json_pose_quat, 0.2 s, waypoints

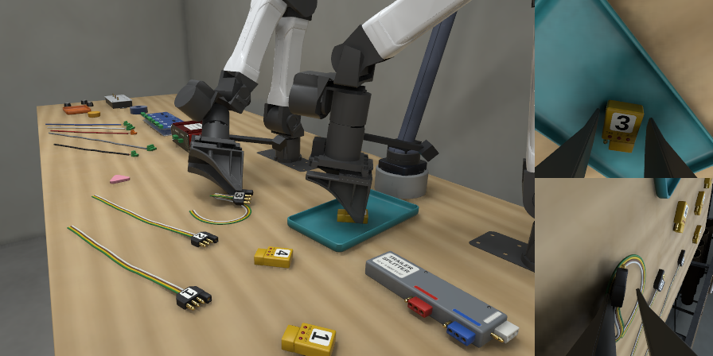R 299 -137 26, 42 71 -56, 8 58 81, 24. L 173 56 21, 8 -7 -99, 73 68 1, 45. Camera 635 476 305, -52 -78 -35, -83 56 -2
{"right": {"position": [0.299, -0.137, 0.026], "rotation": [0.175, 0.135, 0.873, 0.436], "gripper": 0.024}, "left": {"position": [0.173, 0.056, 0.021], "rotation": [0.050, 0.397, 0.916, -0.017], "gripper": 0.045}}

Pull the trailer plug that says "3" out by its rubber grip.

{"right": {"position": [0.293, -0.147, 0.038], "rotation": [0.179, 0.133, 0.871, 0.437]}, "left": {"position": [0.171, 0.060, 0.041], "rotation": [0.043, 0.397, 0.917, -0.011], "gripper": 0.049}}
